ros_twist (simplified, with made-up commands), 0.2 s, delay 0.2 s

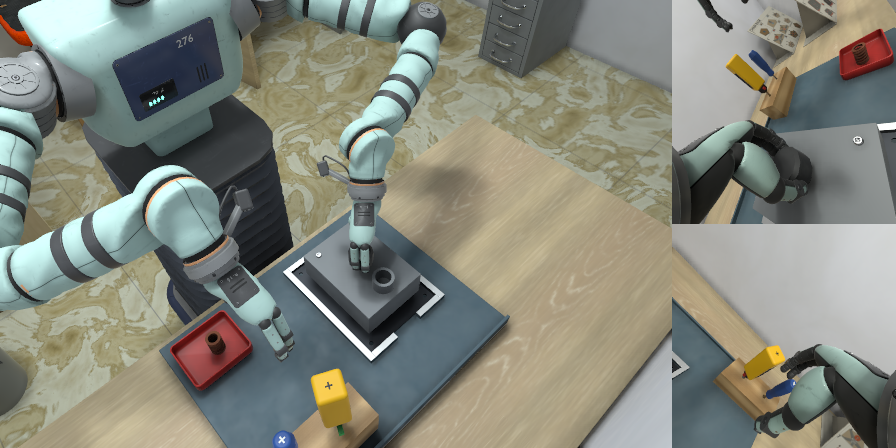R 568 -160 289, 1 2 -100, 100 0 1, 62, tips 12 2 105, 18 77 106, 3 77 105. L 486 79 128, -1 1 -100, -72 69 2, 38, tips 13 -14 104, 18 -64 105, 3 -64 105. Base. Camera 864 -262 877, -49 37 -79, 66 75 -5

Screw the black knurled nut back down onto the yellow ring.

right_twist: {linear: {x: -0.001, y: -0.002, z: 0.000}, angular: {x: 0.00, y: 0.00, z: 0.00}}
right_gripper: {position: 0.062}
right_thumb: {thumb_x: 0.000, thumb_y: 0.000, thumb_z: 0.000}
right_index: {index_x: 0.000, index_y: 0.000, index_z: 0.000}
right_middle: {middle_x: 0.000, middle_y: 0.000, middle_z: 0.000}
left_twist: {linear: {x: 0.002, y: -0.004, z: 0.001}, angular: {x: -0.02, y: 0.00, z: -2.09}}
left_gripper: {position: 0.023}
left_thumb: {thumb_x: 0.000, thumb_y: 0.000, thumb_z: 0.000}
left_index: {index_x: 0.000, index_y: 0.000, index_z: 0.000}
left_middle: {middle_x: 0.000, middle_y: 0.000, middle_z: 0.000}
cmd_vel: {linear: {x: 0.000, y: 0.000}, angular: {z: 0.00}}
